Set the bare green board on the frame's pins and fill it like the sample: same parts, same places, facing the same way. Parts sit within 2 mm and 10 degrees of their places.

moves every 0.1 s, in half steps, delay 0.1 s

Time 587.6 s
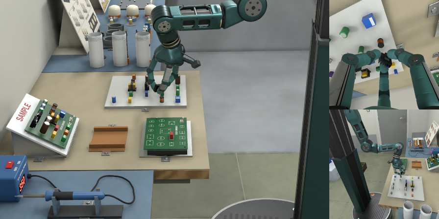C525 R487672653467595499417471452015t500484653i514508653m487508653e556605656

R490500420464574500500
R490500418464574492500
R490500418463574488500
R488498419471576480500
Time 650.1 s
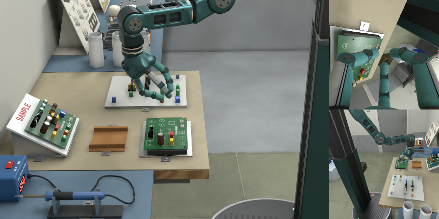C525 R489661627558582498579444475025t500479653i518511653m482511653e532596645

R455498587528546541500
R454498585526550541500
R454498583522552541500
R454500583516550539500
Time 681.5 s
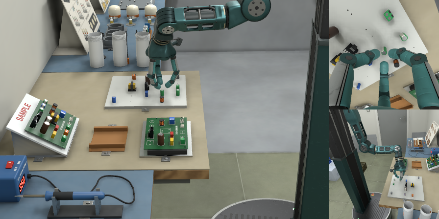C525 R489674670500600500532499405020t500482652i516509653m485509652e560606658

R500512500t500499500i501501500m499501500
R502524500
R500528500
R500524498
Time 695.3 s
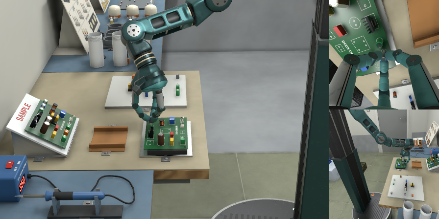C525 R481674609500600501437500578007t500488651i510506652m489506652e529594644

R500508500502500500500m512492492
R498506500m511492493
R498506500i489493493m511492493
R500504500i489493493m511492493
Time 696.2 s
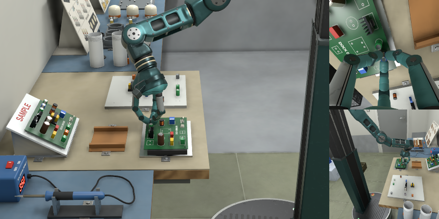C525 R481676610500600501437499578007t500488651i510506652m489506651e528593643

R500502500t500502499i497498499m503498499
R500504500t500499500i501500500m499500500
R500504500t500499500
Rt500498499i501501499m499501499
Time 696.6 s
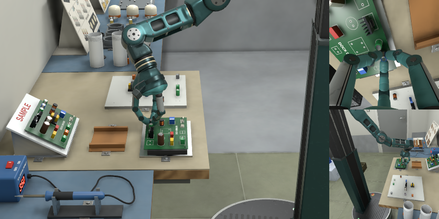C525 R481677609500600501437499578010t500486652i511506652m488507652e527593643

Rt500498500i502501500m498501500
Rt500497500i503502500m497501500
Rt500498500
R500498500t500498500i503502500
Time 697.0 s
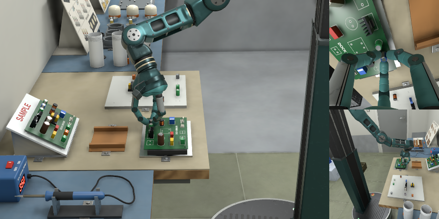C525 R481677609500600501437499578015t500484652i513508652m486508652e527593643

R500486502
R502472508498500500500t500499501m499501501
R505470524t500499501
R509478548
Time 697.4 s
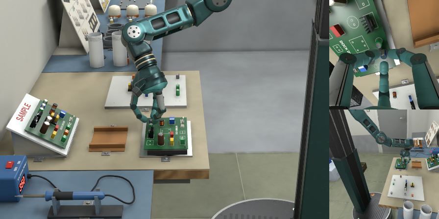C525 R482673611500600500437499578019t500482652i516509652m484509652e531595645

R512490577
R515498601
R518502615498500502500
R518502617498500506500
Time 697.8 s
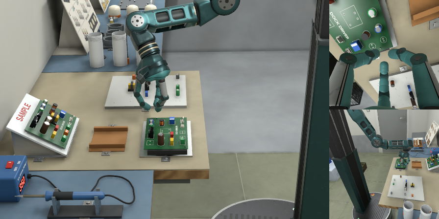C525 R484671628499600500437500578020t500482653i516509652m484509653e538600654

R520502603500500506500
R516502583502500504500
R509502562502500504500
R506504542502500504500
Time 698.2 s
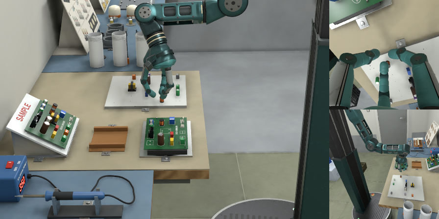C525 R488672649495600499438498578020t500482653i516509652m484509653e545602660

R504506534
R504508532
R503510524502502492500
R501512514501500488500
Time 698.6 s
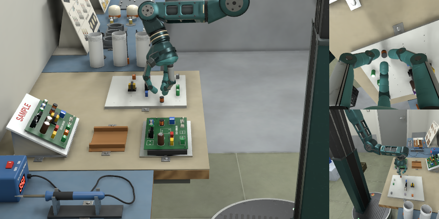C525 R489673656495600499438497578020t500482653i516509652m484509653e545602662

R498506506501500490500
hold
R500500500500500500500
hold
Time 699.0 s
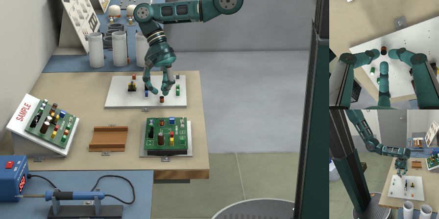C525 R489674658500600500438500578020t500482653i516509652m484509653e542601663

R502500500
R500502500t500498500i502501501m499501500
R500512500
R500522500
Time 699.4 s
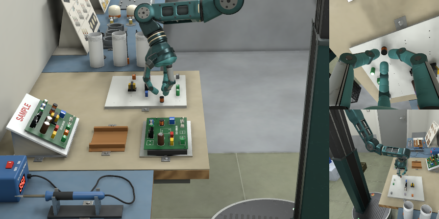C525 R489675658500600500438500578022t500481653i516509652m484510653e542601663

R500526500
R500522500
R500514500
hold
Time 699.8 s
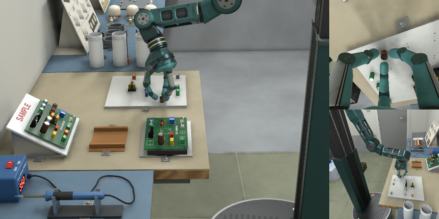C525 R489680658500600500438500578023t500480653i517510653m483510653e540601663

hold
hold
Rt500505500i495497500m505497500
hold
Rt500505500i495497500m505497500
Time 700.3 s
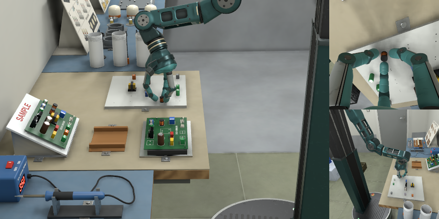C525 R489680658500600500438500578019t500482653i515509653m485509653e540601663

Rt500505500i494497500m505497500
Rt500505500i495497500m505497500
Rt500502499i497498498m503498498
Rt500506496i492495494m508495494
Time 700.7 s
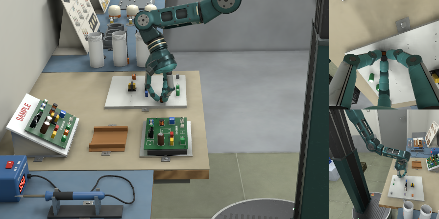C525 R489680658500600500438500578010t500486653i512507654m488507654e540601663

Rt500510494i487492491m513492491
Rt500511494i485492491m514492491
R500502500i486492492
R500504500
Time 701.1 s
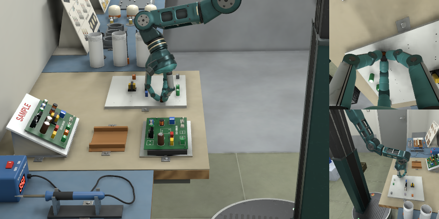C525 R489680658500600500438500578008t500487652i511506652m489506652e540601663

Rt500510495
hold
hold
R500486500500500502500
R500472500500500504500
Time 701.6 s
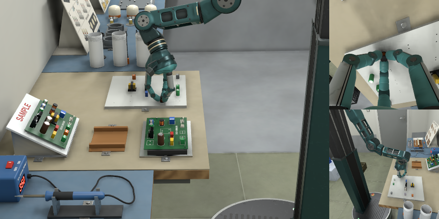C525 R489680658500600500438500578008t500487652i511506652m489506652e541601663

R500466500501500510500
R504466498499500516500
R503470490499500514500
R501478478499500510500
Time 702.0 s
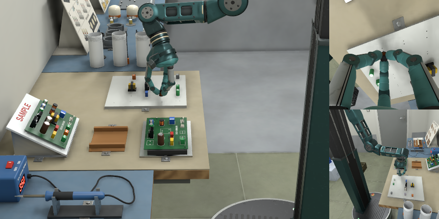C525 R489673657491600500438495578008t500487652i511506652m489506652e549603662

R498486460
R499492444498500500500
R498496422498500492500
R499498406499500486500
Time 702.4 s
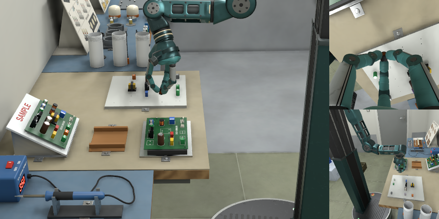C525 R489670648489599499438494578008t500487652i511506652m489506652e549604659

R498500396501500486500
R498502396501500486500
R499506410
R500512432
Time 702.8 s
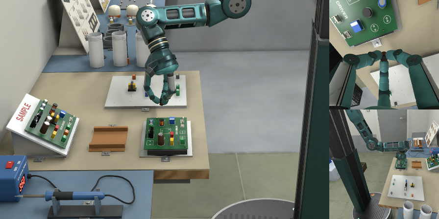C525 R489670626500600500438499578008t500487652i511506652m489506652e542601652

R502520460500500500500
R499522484
R500514496
R500504500498500500500
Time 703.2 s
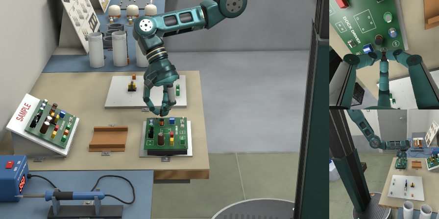C525 R489674618500600501438499578008t500487652i511506652m489506652e540600649

hold
hold
R500504500502500500500
R500508500504500502500
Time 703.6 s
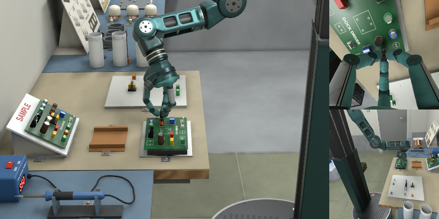C525 R489675618500600500438500578008t500487652i511506652m489506652e539600649

R500508500
R500506500
R500506500
R500504500
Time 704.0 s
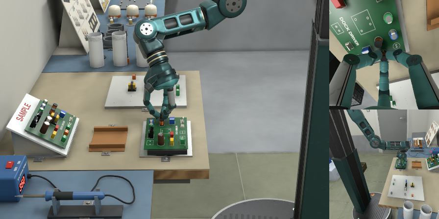C525 R489676618499600502438498578008t500487652i511506652m489506652e539600649

hold
hold
R500504500t500508496i490494494m510494494
R500506500t500503499i496498498m503498498
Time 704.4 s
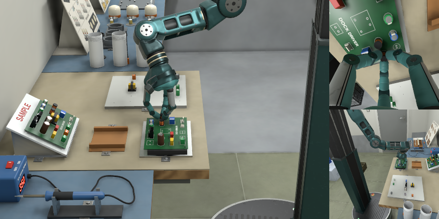C525 R489677618499600502438498578008t500487652i511506652m489506652e539600649

Rt500499500i501500500m499500500
Rt500499500i501501500
Rt500498500i501501500m499501500
Rt500498500i502501500m498501500
Rt500497500i502501500m497501500
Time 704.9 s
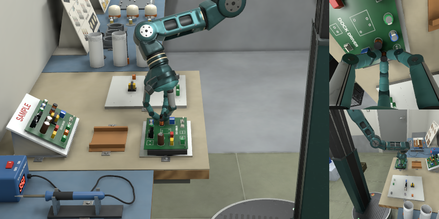C525 R489677618499600502438498578014t500484652i513507653m487508652e539600649

R500498500i503502500
R500486500498500498500t500499500m498501500
R500474506496502498500
R505472522498506500500
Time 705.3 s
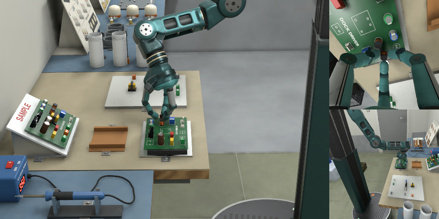C525 R489675618500600500438500579019t500482652i516509653m485509652e540600650

R510478544500512500500
R516488569500522500500
R519496591500530500500t500499500
R524502605500532500500
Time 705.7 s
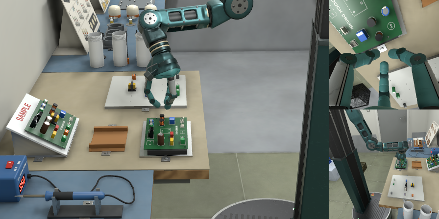C525 R492671632500600500451500587019t500482652i516509653m484509652e548603656

R524502611500534500500
R524502613502536498500
R522502613502536500500
R522502611502534500500
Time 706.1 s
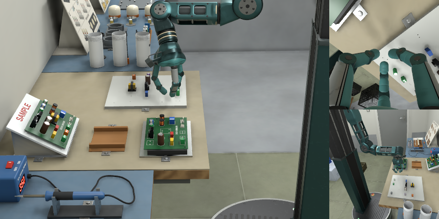C525 R497672656500600499475501597020t500481652i516509653m484509652e557605661

R524504609502534500500
R521504601502530500500
R519506587502526500500
R511512561502518500500
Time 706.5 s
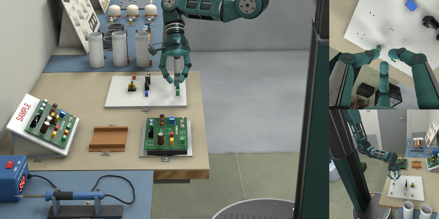C525 R502673677500600499497501600020t500481652i516509653m484509652e559605665

R504516538502512498500
R501510516
R500504504
hold
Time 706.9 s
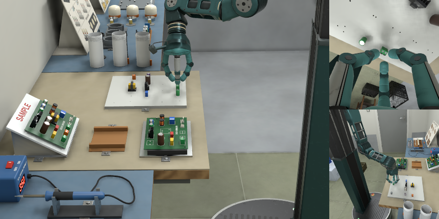C525 R503675682500600500503500600020t500481652i516509653m484509652e558605666

hold
R500510500t500497500i503502500m497502500
R500522500
R500526498
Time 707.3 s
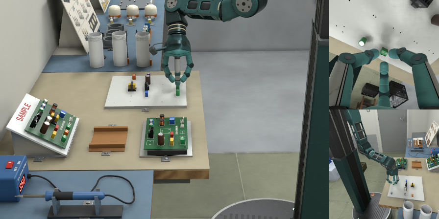C525 R503677682501600500502500600024t500479652i518510653m482510652e558605666

R500524498
R500514500
hold
R500500500
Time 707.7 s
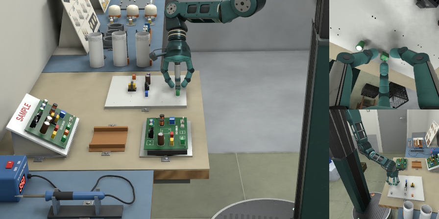C525 R503680682501600500502500600027t500478652i519511653m481511653e557605667

hold
Rt500503500i497498500m502499500
Rt500505500i495497500m504497500
hold
Rt500505500i495497500m505497500
Rt500505500i495497500m505497500
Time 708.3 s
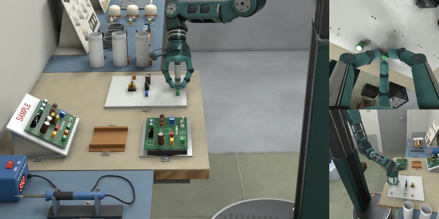C525 R503680682500600500502500600017t500483652i514508653m485509653e557605667

Rt500505500i495497500m505497500
Rt500501500i498499499m502499499
Rt500504498i493496496m507496496
Rt500508495i488493492m512493492
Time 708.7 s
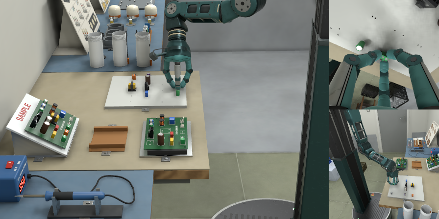C525 R503680682500600500502500600013t500486653i513507654m487508653e557605667

Rt500511494i485491491m515492491
hold
R500502500t500509495
R500504500
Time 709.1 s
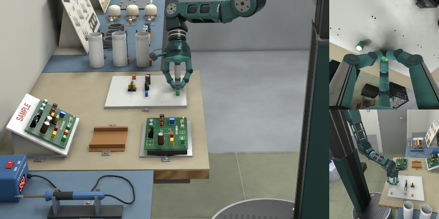C525 R503681682501600500502500600010t500487652i512507653m488507652e557605667

hold
hold
R500486500
R500470500
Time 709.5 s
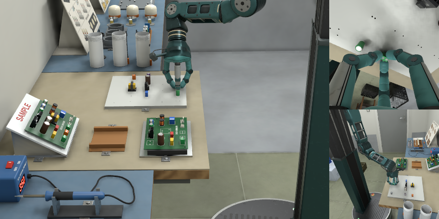C525 R503680682500600500502500600010t500487651i512507653m488507652e558605667

R500462496
R501462488
R502470464
R501482438
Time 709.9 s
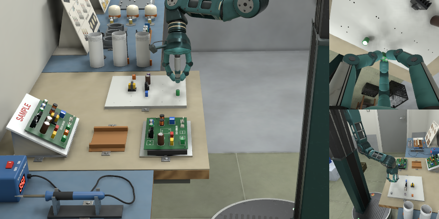C525 R503672679500600500502500600010t500487651i511507653m488507652e560606664

R499492410500502500500
R500498390
R502500380
R502500378
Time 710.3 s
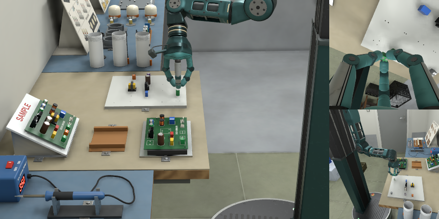C525 R503671657501600501503499600010t500487651i511507653m488507652e567606659

R502500378
R502500378
R502500378
R499500376
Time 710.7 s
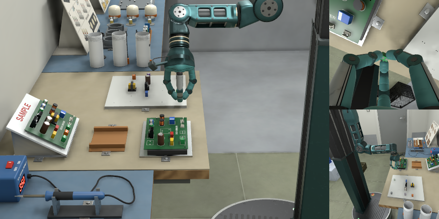C525 R504671631501600501503499600010t500487651i511507653m488507652e569606658

R500500378498502502500
R500502382
R500506396
R500510416
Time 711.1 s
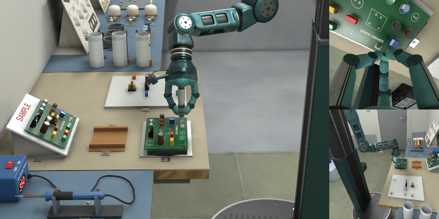C525 R504672606500600501504499600010t500487651i511507653m488507652e562606654

R499516448
R499520474
R500514492
hold
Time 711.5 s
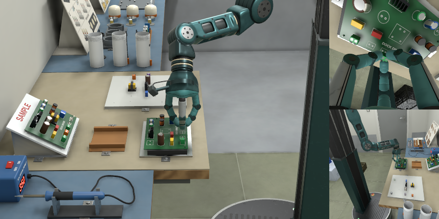C525 R504675598500600501504499600010t500487651i511507653m488507652e559605651

Rt500508496i485492491m514493492
hold
hold
R500504500498502500500
R500506500
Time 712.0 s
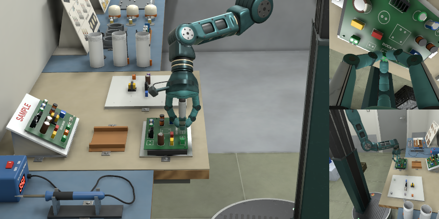C525 R504675598500600500504500600010t500487651i511507652m488507652e559605651

R500508500
R500506500
R500506500
R500506500
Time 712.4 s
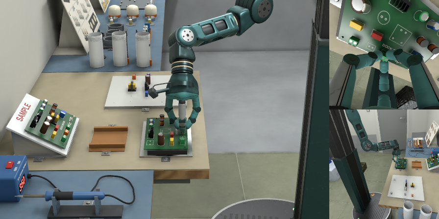C525 R504677599500600499505501600010t500487651i511507652m488507652e559605651

hold
hold
hold
R500502500t500504498i492496496m507497496
R500504500t500501500i499500500m501500500
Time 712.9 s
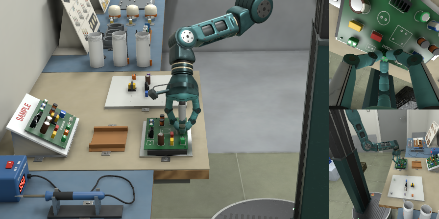C525 R504677599500600499505501600010t500487651i511507652m488507652e559605651

Rt500499500i501500500m499500500
Rt500498500i501501500m499501500
Rt500498499i502501499m499501499
Rt500497500m498501500
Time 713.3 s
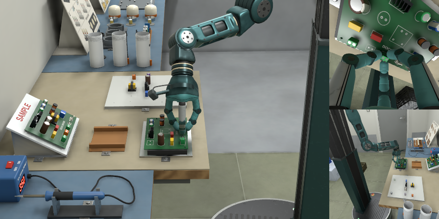C525 R504678598500600499505501600014t500485651i514508653m486508652e559605651

Rt500498500i503501500m497501500
R500498500m498501500
R500484500t500498500i502501500
R498472504502502500500t500498501
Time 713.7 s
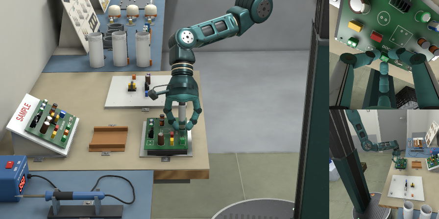C525 R504677598500600499505501600019t500483651i516509652m484509652e559605651

R491470521502508500500
R482476539500518500500
R469486566500530498500
R459496588500540498500
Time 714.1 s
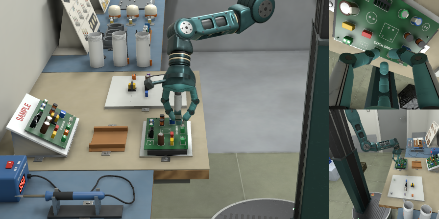C525 R500671607500600500518500598021t500481652i516509652m484509652e562606654

R453500601500546500500
R451502605502548502500
R451502605502550500500
R450502605502550500500
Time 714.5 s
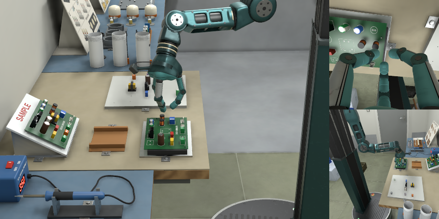C525 R490672629501600499551500586021t500481652i516509652m484509652e563606657

R450502607502550502500
R450502607502550502500
R450500607502550500500
R448500607502550500500
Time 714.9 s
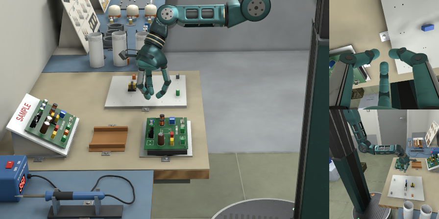C525 R479672651500600499579500562021t500481652i516509652m484509652e558606659

R450502607502548500500
R451502603502548500500
R455500597502546500500
R459502586502540502500
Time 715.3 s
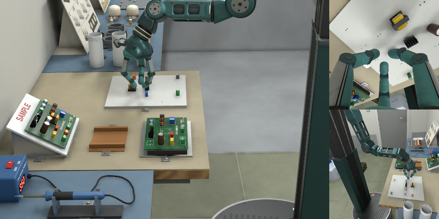C525 R469672674501600499595500530021t500481652i516509652m484509652e549603664

R469504564502528502500
R480506541502518500500
R491504519502510500500
hold
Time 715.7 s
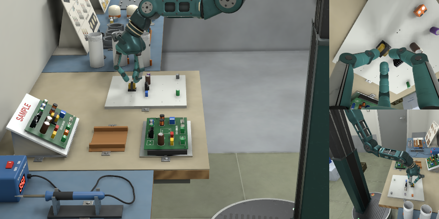C525 R464673684500600499599500515021t500481652i516509652m484509652e543601667

hold
hold
hold
Rt500494500i505503500m495503500
R500502500t500491500i507504500m492504500
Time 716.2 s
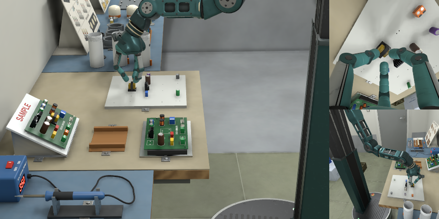C525 R464673683500600500599500515021t500481652i517510652m484510652e543602667

R500504500
R500506498i504502500
R500512498
R500520500
